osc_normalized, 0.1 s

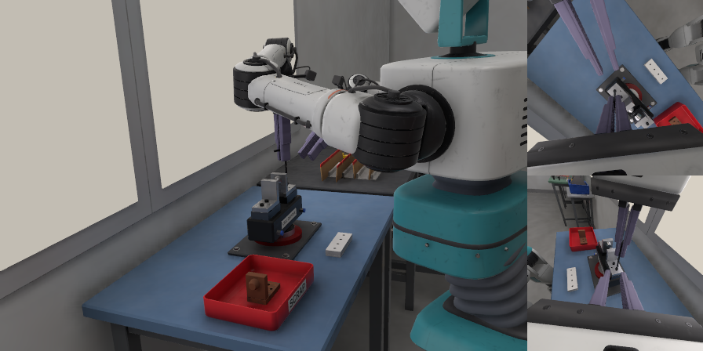R 531 -99 1050, 0 82 -58, 100 -1 0, 24. L 539 -18 1060, 0 -1 -100, -98 18 0, 4. Base. Camera -344 812 1355, 73 -63 -27, -66 -75 -6

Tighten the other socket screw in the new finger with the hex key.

[0.000, 0.000, 0.000, 0.000, 0.000, 0.000, 0.63, 0.005, -0.004, 0.000, -0.003, 0.000, -0.356, 0.99, 0.000, 0.000, 0.000]
